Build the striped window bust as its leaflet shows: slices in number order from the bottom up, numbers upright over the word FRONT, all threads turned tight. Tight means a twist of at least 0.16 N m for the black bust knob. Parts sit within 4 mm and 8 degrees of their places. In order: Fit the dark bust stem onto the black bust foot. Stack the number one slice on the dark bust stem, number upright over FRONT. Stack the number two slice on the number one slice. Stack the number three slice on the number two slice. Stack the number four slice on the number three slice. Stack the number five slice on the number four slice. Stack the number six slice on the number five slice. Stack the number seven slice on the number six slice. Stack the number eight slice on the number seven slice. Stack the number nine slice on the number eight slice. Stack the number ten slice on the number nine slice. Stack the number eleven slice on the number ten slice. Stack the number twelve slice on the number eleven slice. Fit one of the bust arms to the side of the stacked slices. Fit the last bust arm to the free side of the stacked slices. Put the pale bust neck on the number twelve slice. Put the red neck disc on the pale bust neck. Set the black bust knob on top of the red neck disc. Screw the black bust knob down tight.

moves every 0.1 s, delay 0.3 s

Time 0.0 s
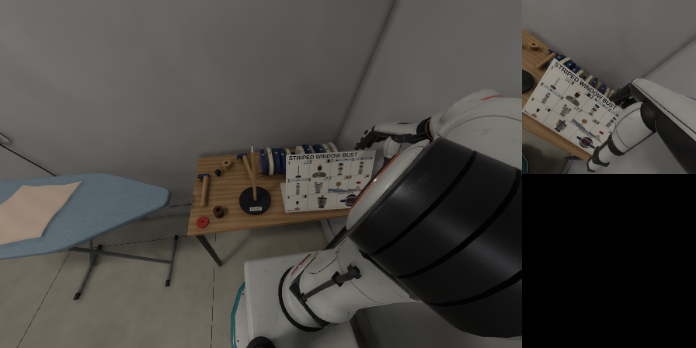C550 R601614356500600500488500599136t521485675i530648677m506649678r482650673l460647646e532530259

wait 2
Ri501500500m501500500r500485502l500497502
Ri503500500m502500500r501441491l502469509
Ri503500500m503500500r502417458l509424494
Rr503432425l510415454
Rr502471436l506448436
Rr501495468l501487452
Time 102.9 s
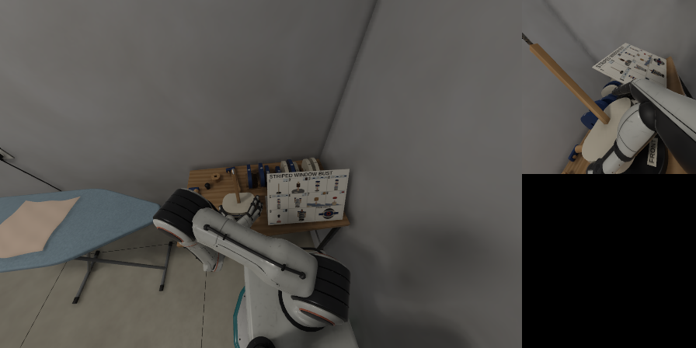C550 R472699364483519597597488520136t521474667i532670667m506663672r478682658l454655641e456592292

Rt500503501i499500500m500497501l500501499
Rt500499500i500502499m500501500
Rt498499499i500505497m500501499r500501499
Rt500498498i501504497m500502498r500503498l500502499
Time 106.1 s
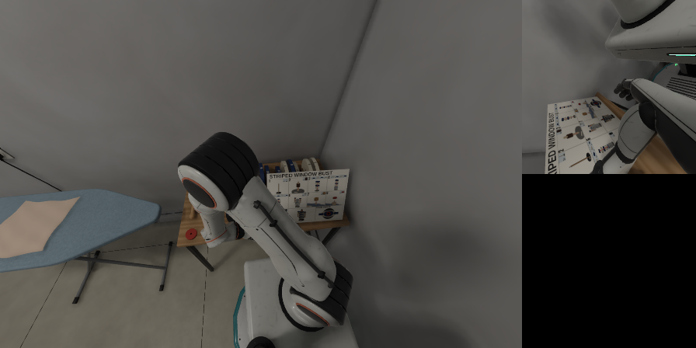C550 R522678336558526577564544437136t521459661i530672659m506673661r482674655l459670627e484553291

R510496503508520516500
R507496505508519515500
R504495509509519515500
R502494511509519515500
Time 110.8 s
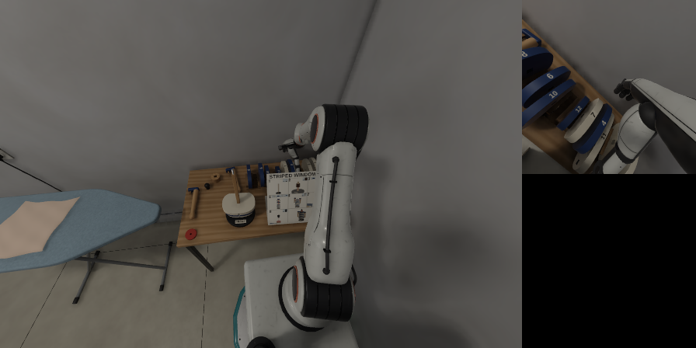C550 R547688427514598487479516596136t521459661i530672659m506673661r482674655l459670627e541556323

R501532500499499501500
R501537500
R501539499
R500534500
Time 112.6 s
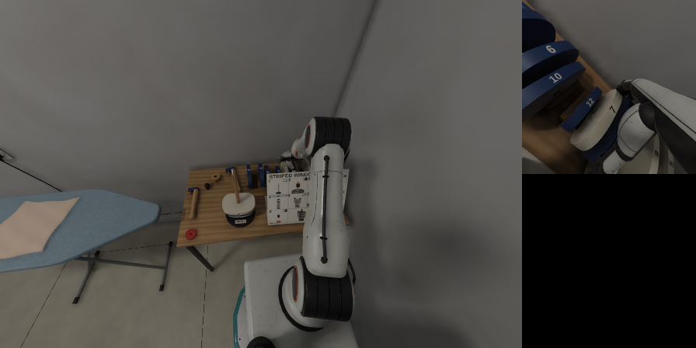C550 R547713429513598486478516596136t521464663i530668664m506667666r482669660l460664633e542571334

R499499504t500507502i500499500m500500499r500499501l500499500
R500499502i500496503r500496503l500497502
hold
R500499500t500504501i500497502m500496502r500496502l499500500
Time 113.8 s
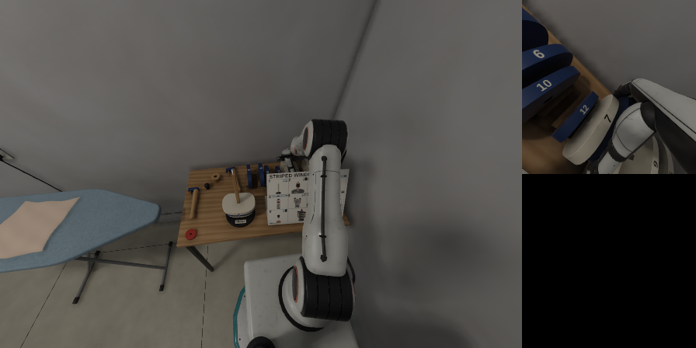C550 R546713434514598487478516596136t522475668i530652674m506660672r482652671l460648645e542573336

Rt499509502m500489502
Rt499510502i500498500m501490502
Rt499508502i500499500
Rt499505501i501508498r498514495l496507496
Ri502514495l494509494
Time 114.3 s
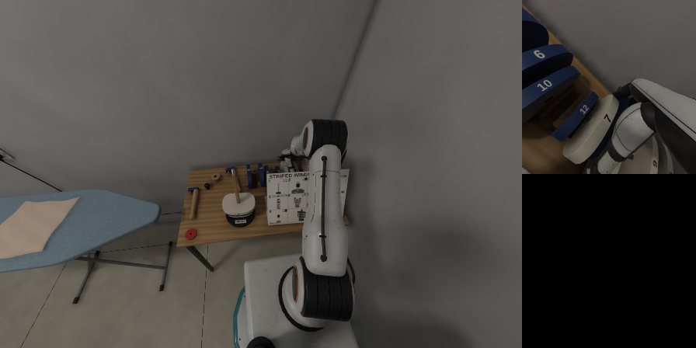C550 R546713434514598486478517596136t522477670i530646676m505661673r482650672l460647645e542573336

Ri502514495r498514495l494507495
Ri501511495r498514494l495507495
Ri500506498r499513493l496509493
Ri500504498r499511494l497508493
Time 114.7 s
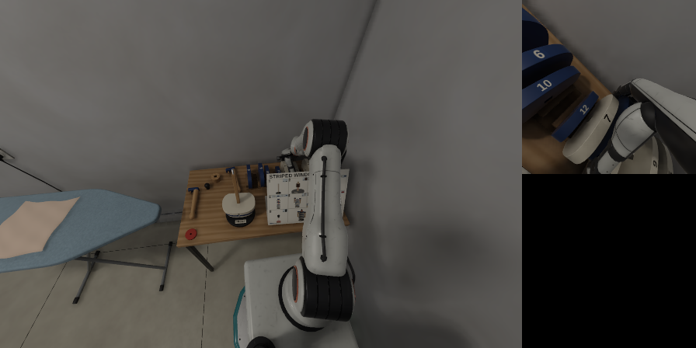C550 R546713434514598486478517596136t522477670i531654674m506662672r481661668l457653642e542573336

Ri500503499m500489503r499507496l498506494
Rt499508502i501504498l498507493
hold
hold
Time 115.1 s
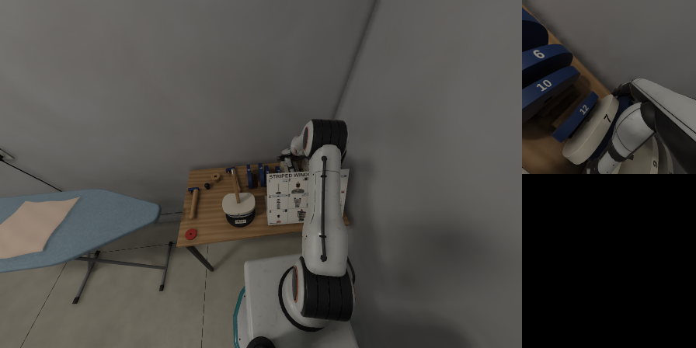C550 R546713434514598487478516596136t522476669i532665670m506661673r479677661l451663634e542573336

hold
hold
hold
R500496498
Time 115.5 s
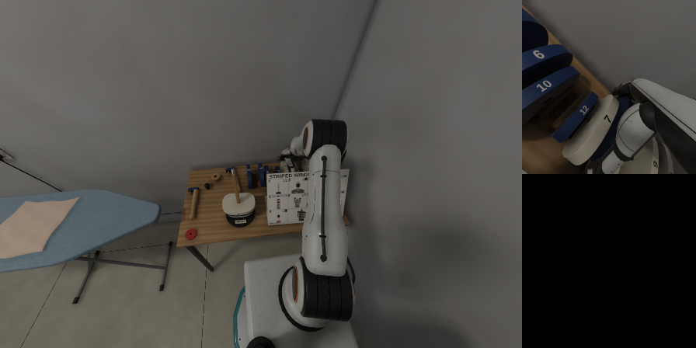C550 R546713434514598487478516596136t522475668i533669668m505660673r478681659l449670627e542573336

R500491498
R501487499
R501486500
R500490499
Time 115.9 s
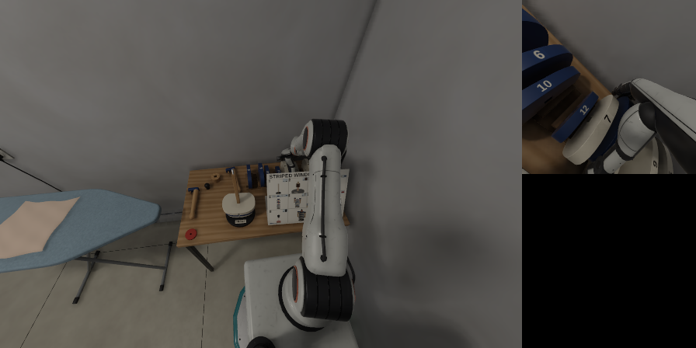C550 R546712434514598487478516596136t521475668i533669668m505661673r478681659l449670627e541573336

R500494499
hold
hold
hold
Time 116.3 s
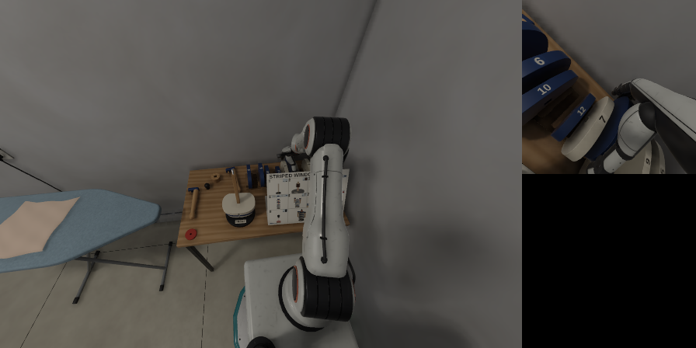C550 R546708434513598487478516596136t521475668i533669668m505662673r478681659l449670627e541570334

R500492499
R500483499
R500469499
R500460498500499500500
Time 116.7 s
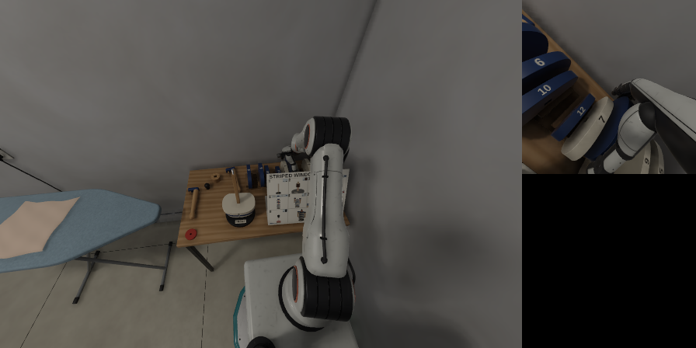C550 R546708433513598486478516596136t522475668i533669668m505662673r478681659l449670627e541570334

R499453496499495497500
R499453491497491493500
R498455486496486489500
R499457483496482486500
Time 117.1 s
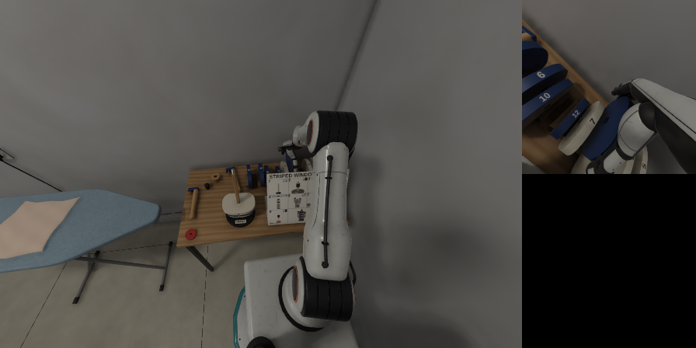C550 R546694433514598487477516596136t522475668i533669668m505662673r478681659l449670627e541564329

R498459482496481485500
R496460482495480484500
R495462482494480483500
R494464483494480483500
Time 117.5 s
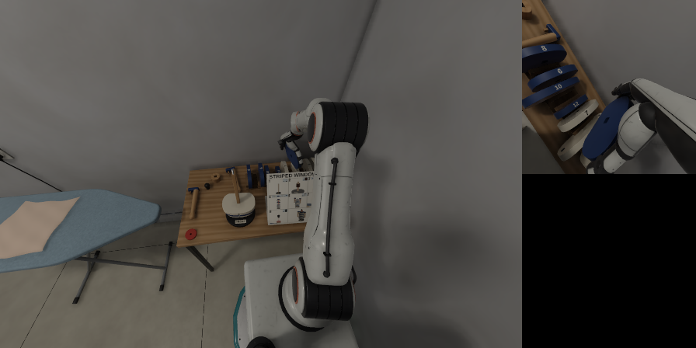C550 R547675427534594489459525588136t522475668i533669668m505662673r478681659l449670627e538553320

R493466484494480484500
R492467484494480484500
R490468483493481483500
R490469483493481483500
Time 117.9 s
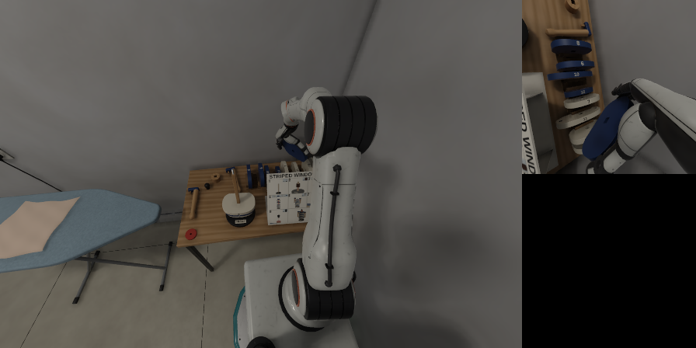C550 R546658421557582497443543570136t522475668i533669668m505662673r478681659l449670627e533546310

R489470484493481483500
R488472484493481483500
R487474483493481483500
R487475483493482483500
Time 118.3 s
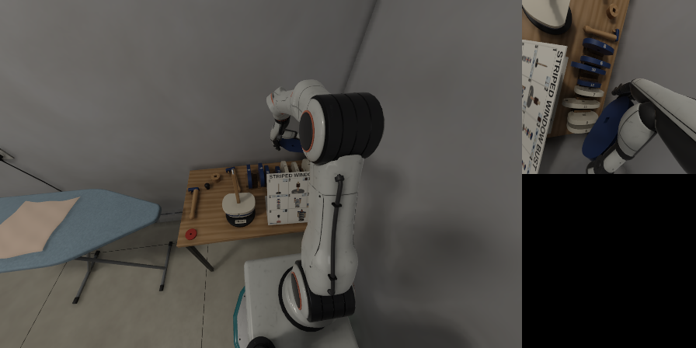C550 R543644415574566511438563547136t522475668i533669668m505662673r478681659l449670627e529541302

R486476482492482483500
R486477482492482483500
R485478482492483482500
R485479481492483482500
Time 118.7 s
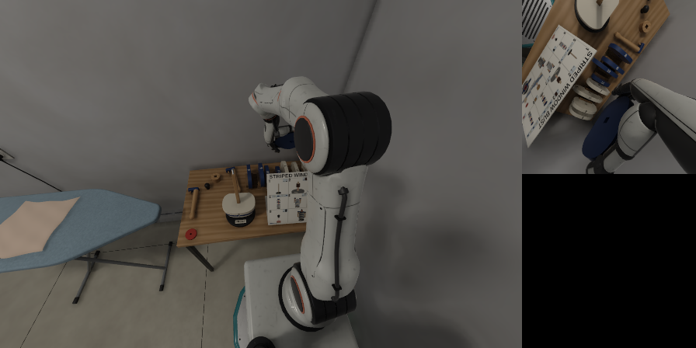C550 R537632409583548528446581523136t522476668i533669668m505662673r478681659l449670627e526538295

R485480481492483482500
R486482481492483482500
R486483481492484481500
R485484480493484481500
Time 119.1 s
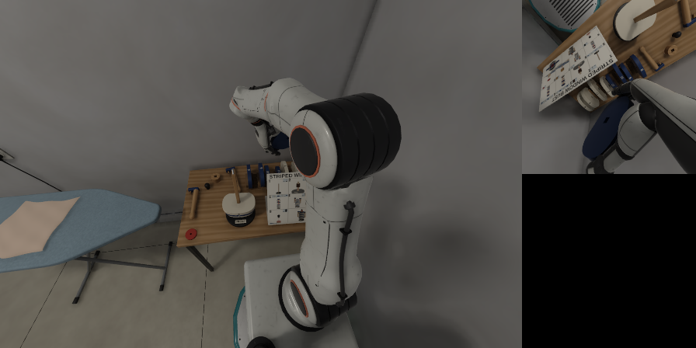C550 R531622402583531547465594499136t522476668i533669668m505662673r478681659l449670627e524535288

R485485480493484481500
R485487481493485481500
R485488481493485480500
R485489481493485480500
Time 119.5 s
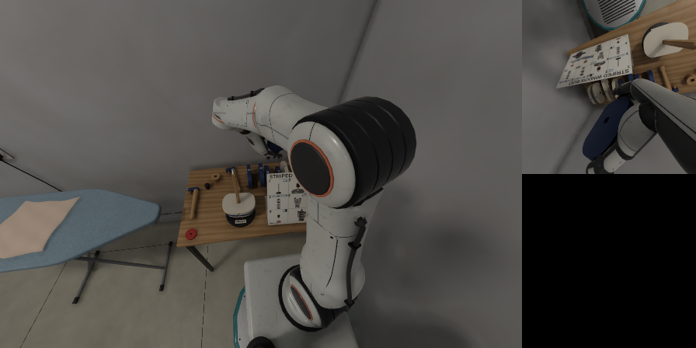C550 R523614395574515565495598483136t521476668i533669668m505662673r478681659l449670627e523533281

R484490481494485480500
R484493482494486480500
R484494483495486479500
R483495483495486479500
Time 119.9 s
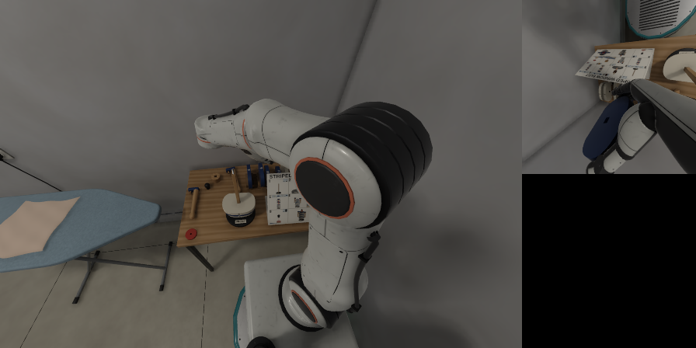C550 R516609388559504581528593475136t521476668i533669668m505662673r478681659l449670627e523532276

R482498483495486479500
R481500483495486479500
R481502484496486479500
R480503484496486479500
